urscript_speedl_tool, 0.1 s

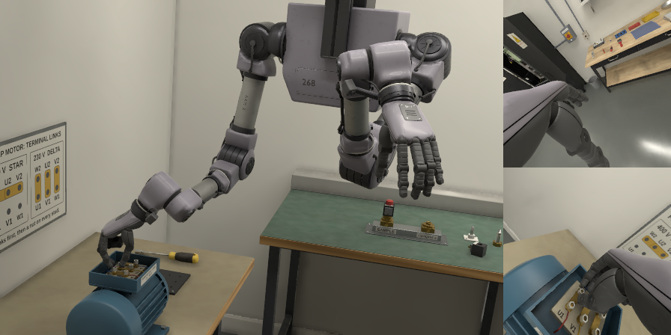R -292 658 1462, 0 100 1, -100 0 -1, 13, tips 15 33 125, 22 61 126, 5 61 125, -11 40 65, -27 38 59. L 271 284 1053, 0 100 0, -24 0 97, 96, tips 15 12 123, 26 -105 124, 5 -106 125, -16 -106 122, -40 -102 103. Base. Camera 883, 2 26 97, 100 -7 0

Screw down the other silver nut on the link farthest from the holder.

speedl(in_tool([-0.009, -0.003, 0.003, 0.00, -0.02, -1.91]), a=5) # right
rq_move(220) # right
set_thumb([0.000, 0.000, 0.000]) # right
set_index([0.000, 0.000, 0.000]) # right
set_middle([0.000, 0.000, 0.000]) # right
set_ring([0.000, 0.000, 0.000]) # right
set_little([0.003, 0.000, 0.010]) # right
speedl(in_tool([0.000, 0.000, 0.000, 0.00, 0.00, 0.00]), a=5) # left
rq_move(0) # left
set_thumb([0.000, 0.000, 0.000]) # left
set_index([0.000, 0.000, 0.000]) # left
set_middle([0.000, 0.000, 0.000]) # left
set_ring([0.000, 0.000, 0.000]) # left
set_little([0.000, 0.000, 0.000]) # left
set_base([0.000, 0.000, 0.00])
